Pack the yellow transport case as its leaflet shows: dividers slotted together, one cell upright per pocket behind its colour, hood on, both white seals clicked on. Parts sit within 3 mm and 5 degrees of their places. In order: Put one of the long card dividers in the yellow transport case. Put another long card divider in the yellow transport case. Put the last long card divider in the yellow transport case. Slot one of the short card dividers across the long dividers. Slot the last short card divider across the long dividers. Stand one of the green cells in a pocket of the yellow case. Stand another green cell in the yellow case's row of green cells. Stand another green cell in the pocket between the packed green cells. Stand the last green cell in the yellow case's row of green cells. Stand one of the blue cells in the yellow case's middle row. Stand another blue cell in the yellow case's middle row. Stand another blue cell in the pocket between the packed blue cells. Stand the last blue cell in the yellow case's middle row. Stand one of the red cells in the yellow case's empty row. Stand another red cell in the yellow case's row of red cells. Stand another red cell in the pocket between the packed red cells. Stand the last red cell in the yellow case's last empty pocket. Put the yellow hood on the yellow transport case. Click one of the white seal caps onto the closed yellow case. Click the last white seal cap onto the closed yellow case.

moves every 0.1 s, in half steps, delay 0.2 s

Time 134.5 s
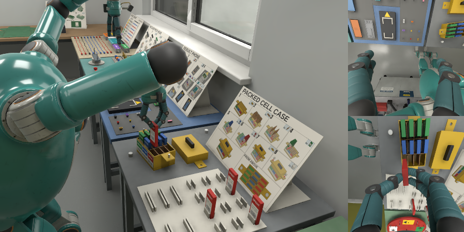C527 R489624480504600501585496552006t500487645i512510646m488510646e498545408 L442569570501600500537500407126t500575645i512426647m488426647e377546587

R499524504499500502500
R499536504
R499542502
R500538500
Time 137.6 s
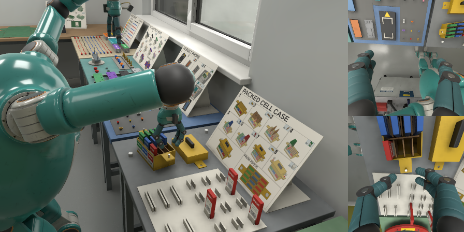C527 R507641471502600501588498547039t500471645i512528647m488528647e502556399 L442569570501600500537500407126t500575645i512426647m488426647e377547587

R598500455500504500500
R598502455500504500500e501512484
R598500453500504500500
R598500453500504500500
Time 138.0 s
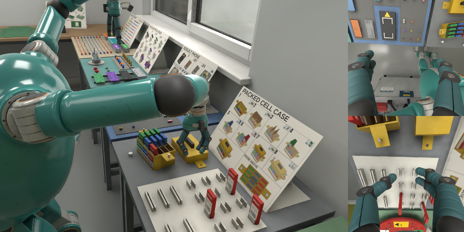C527 R529640460501600500590499544039t500471645i512528647m488528647e502559393 L442569570501600500537500407126t500575645i512426647m488426647e377547587

R591506455498506499500
R586506459499506498500
R566508470500506500500
R541508481500506500500
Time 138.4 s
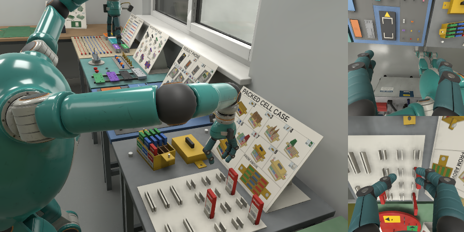C527 R547641451501600499591500541039t500471645i512528647m488528647e503563393 L442569570501600500537500407126t500575645i512426647m488426647e377546587

R519506491
hold
hold
hold
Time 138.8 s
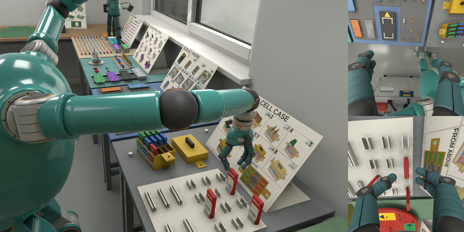C527 R557642446501600499593500538039t500471645i512528647m488528647e504567396 L442569570501600500537500407126t500575645i512426647m488426647e377546587

R500514500500502500500t500503501i500496500m500495500
R499528502t500504501i500495500
R499532502t500504500i500495500m500495500
R501524502t500506500i500495500m500495500
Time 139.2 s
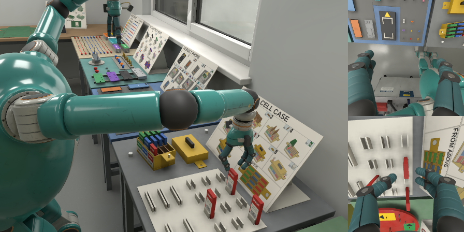C527 R557644446501600499593500537036t500473646i512526647m488526647e505569396 L442569570501600500537500407126t500575645i512426647m488426647e377546587

R500514500t500506500i500495500m500495500
Rt500505500i500495500m500495500
Rt500505500i500495500m500495500
Rt500506500i500495500m500495500
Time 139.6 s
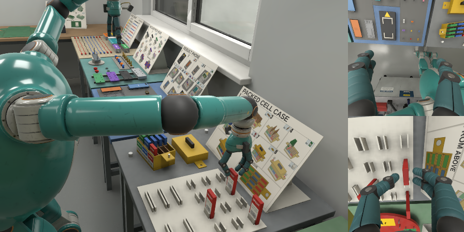C527 R557649446501600499593500537024t500479646i512520647m488520647e505571396 L442569570501600500537500407126t500575645i512426647m488426647e377546587

Ri500495500m500495500
Rt500505500i500495500m500495500
R500500500t500506500i500495500m500494500
Ri500495500m500494500
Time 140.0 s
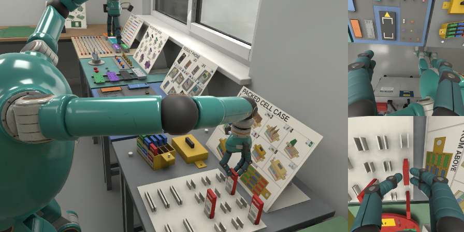C527 R557649446501600499593500537013t500485646i512515647m488515647e505571396 L442569570501600500537500407126t500575645i512426647m488426647e377546587

Rt500505498i500496499m500496499
Rt500514493i500489495m500489495
R500494500t500523487i500483491m500482491e501490504
R500484500t500525486i500481491m500480490
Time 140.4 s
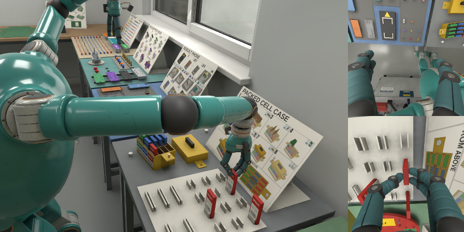C527 R557649446501600499593500537009t500487647i512513647m488512648e505570396 L442569570501600500537500407126t500575645i512426647m488426647e377546587

R500478500t500525486i500480491m500480490
R500476500
R500474500
R498464501
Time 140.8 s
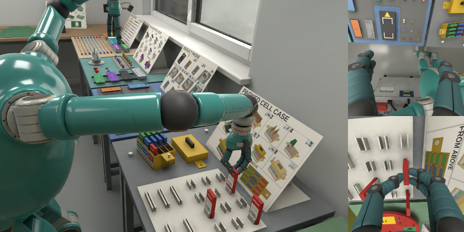C527 R557646446501600499593499537006t500489645i512512646m488511647e505568396 L442569570501600500537500407126t500575645i512426647m488426647e377547587

R489444507500496500500
R476428516500494500500
R456430528500492500500e486454491
R437442541501492498500e485452493
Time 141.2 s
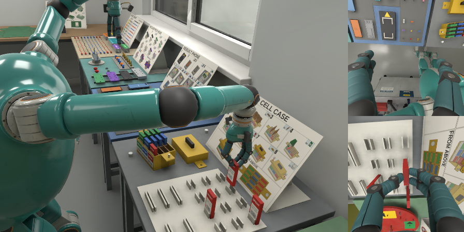C527 R556635447501600499592499539006t500489645i512512646m488511647e503562395 L442569570501600500537500407126t500575645i512426647m488426647e377547587

R424458550501494498500
R417474552500494500500
R416484556500494500500
R415494558500494500500
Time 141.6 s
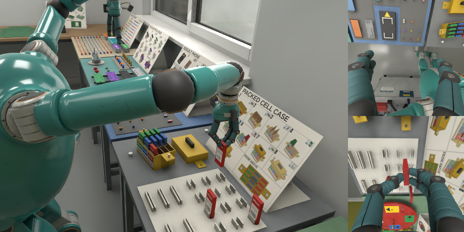C527 R544625455502600500590498543006t500489645i512512646m488511647e501555394 L442569570501600500537500407126t500575645i512426647m488426647e377547587

R416498556e496480528
R414500555499496502500
R414500555
R414502555500496500500
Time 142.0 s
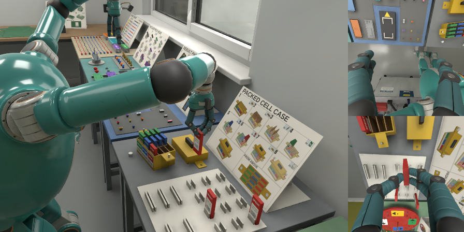C527 R523623469503600500588497547006t500489645i512512646m488511647e500550400 L442569570501600500537500407126t500575645i512426647m488426647e377547587

R418504554500494500500
R426506551502494501500e494488546
R445508537502494501500
R466508523
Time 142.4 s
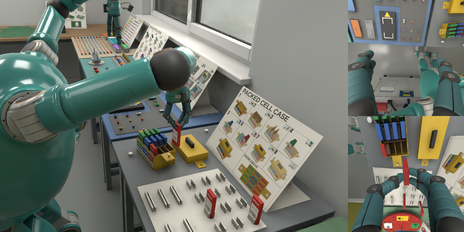C527 R507623480503600500587497549006t500489645i512512646m488511647e499548407 L442569570501600500537500407126t500575645i512426647m488426647e377547587

R484506510500498500500
hold
hold
R500512500502498501500
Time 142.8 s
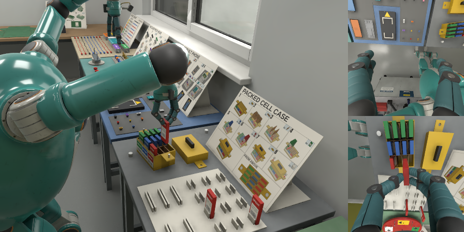C527 R498625486503600500585497552006t500489645i512512646m488511647e498547413 L442569570501600500537500407126t500575645i512426647m488426647e377547587

R500526500
R500536500
R500540500502500501500
R500536500
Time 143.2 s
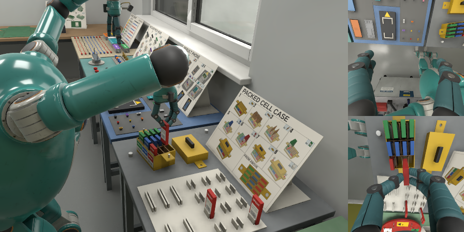C527 R498628486503600501585497553006t500489645i512512646m488511647e499550414 L442569570501600500537500407126t500575645i512426647m488426647e377547587

R500532500
R500536500
R500542500e503514509
R500546500
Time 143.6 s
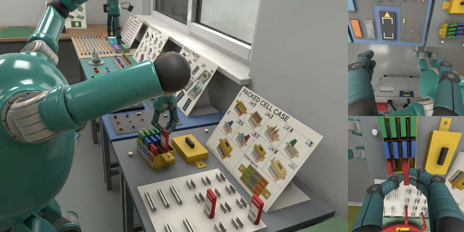C527 R498635486503600502585497553006t500489645i512512646m488511647e501553414 L442569570501600500537500407126t500575645i512426647m488426647e377547587

R501546498
R499538498
R500524500
R500512500
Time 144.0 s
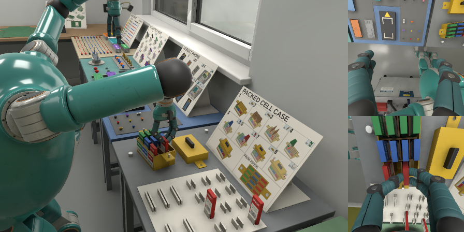C527 R498646486503600502585497553006t500489645i512512646m488511647e502558416 L442569570501600500537500407126t500575645i512426647m488426647e377546587

hold
hold
R500500500t500519491i500485494m500484493
R500502500t500506497i500495498m500494498
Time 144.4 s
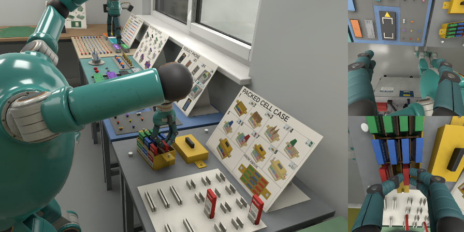C527 R498649486503600502585497553006t500489645i512512646m488511647e502559417 L442569570501600500537500407126t500575645i512426647m488426647e377546587

Rt500499500i500501500m500501500
R500500500t500498500i500502500m500502500
R500494500t500497500i500503500m500503500
R500490500t500496500i500504500m500504500
R500484500t500488500i500511500m500511500
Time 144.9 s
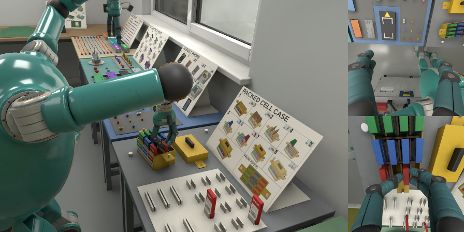C527 R498648486503600502585497553011t500486646i512514647m488514647e502559417 L442569570501600500537500407126t500575645i512426647m488426647e377546587

R501478498t500487500i500513500m500513500
R504474493500502500500
R509476484498504499500
R522482461498506499500t500498500
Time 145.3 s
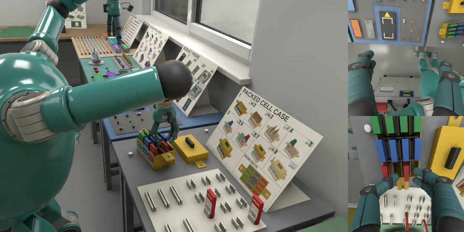C527 R498645485503600502585497553033t500474646i512524647m488524647e502558416 L442569570501600500537500407126t500575645i512426647m488426647e377546587

R536486438499506502500e500486437
R545492422499506502500e499492427
R548494418e497496422
R549496417498504499500e493498420
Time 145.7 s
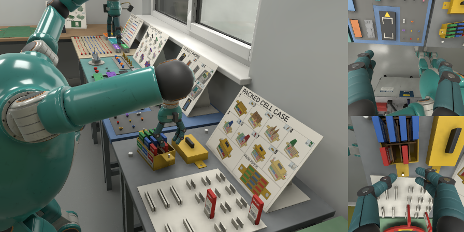C527 R504641475502600501587497549039t500471646i512528647m488528647e502555407 L442569570501600500537500407126t500575645i512426647m488426647e377547587

R549498417498504499500e490502424
R551498415499504502500e487504427
R551502415499506502500e484504430
R549504415e483506438
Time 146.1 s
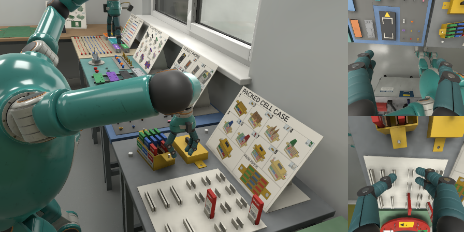C527 R516640455502600501589498546039t500471646i512528647m488528647e499555386 L442569570501600500537500407126t500575645i512426647m488426647e377547587

R549500417498504499500
R549502415
R549502417498504499500
R545504422498506499500
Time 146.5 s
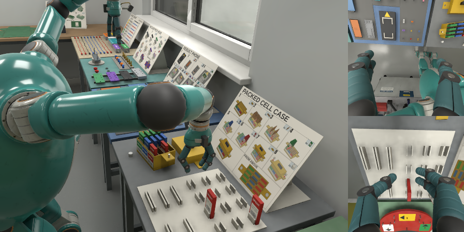C527 R526640436502600500590498543039t500471646i512528647m488528647e495556372 L442569570501600500537500407126t500575645i512426647m488426647e377547587

R540506431499506502500
R530506449499506502500
R520506469498506499500e494500492
R509504486498504499500e500498500
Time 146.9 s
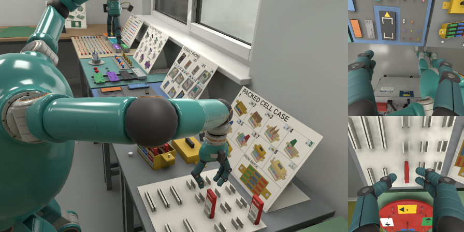C527 R534641422501600500592499540039t500471646i512528647m488528647e492558365 L442569570501600500537500407126t500575645i512426647m488426647e377547587

Re501500502
R500500500
hold
R499502502t500505500i500495500m500495500
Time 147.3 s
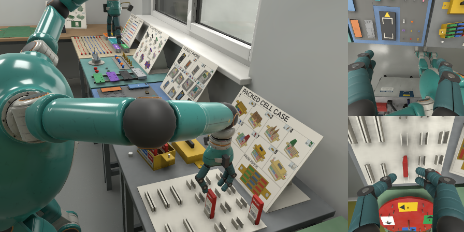C527 R536642419501600499593500538039t500471646i512528647m488528647e492558364 L442569570501600500537500407126t500575645i512426647m488426647e377546587

R499514504i500494500m500494500
R496528505500502500500t500506500m500494500
R497532503t500506500i500494500m500494500
R499526504t500505500i500494500m500494500
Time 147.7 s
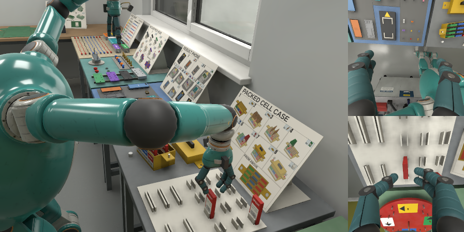C527 R536644419501600499593500537031t500475646i512524647m488524647e492559365 L442569570501600500537500407126t500575645i512426647m488426647e377547587

R499516502t500506500i500494500m500494500
Rt500505500i500494500m500494500
Rt500505500i500494500m500493500
Rt500505500i500494500m500493500
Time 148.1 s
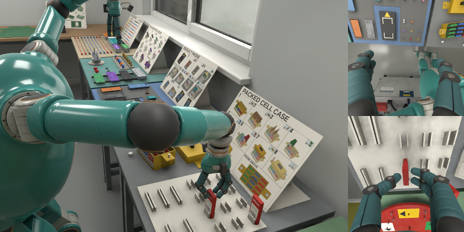C527 R535649420501600499593500537018t500482646i512517647m488517647e493561366 L442569570501600500537500407126t500575645i512426647m488426647e377547587

Rt500505500i500494500m500493500
Rt500501500i500494500m500498499
Rt500506497i500496498m500494497
Rt500516493i500489495m500487494
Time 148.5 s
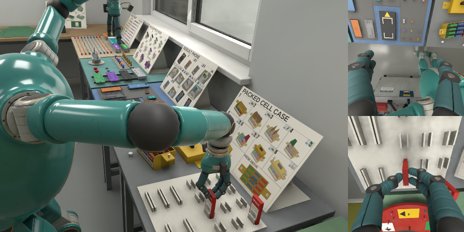C527 R535649420501600499593500537009t500486646i512512647m488511648e493561366 L442569570501600500537500407126t500575645i512426647m488426647e377547587

Rt500525487i500483491m500481491
R500498500t500526486i500481490m500480490
R500492500m500479490
R500482500
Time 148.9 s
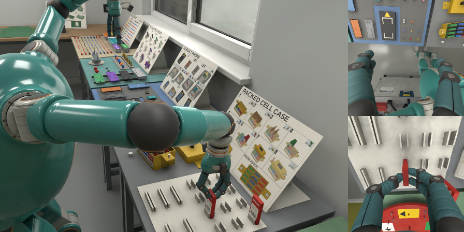C527 R535649420501600499593500537006t500487645i512511647m488510647e493561366 L442569570501600500537500407126t500575645i512426647m488426647e377547587

R500478500i500481491
R500476500
R498470499
R497460503502498501500e489480495
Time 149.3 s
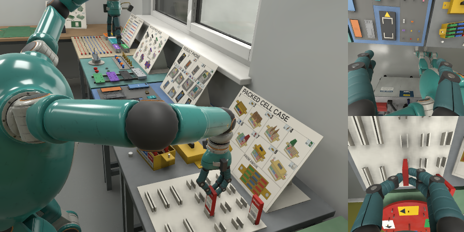C527 R535645420501600499593500537006t500488645i512511646m488510647e493560365 L442569570501600500537500407126t500575645i512426647m488426647e377547587

R490440514502496501500
R480424530500494500500
R465430552498492499500
R452446569498492499500
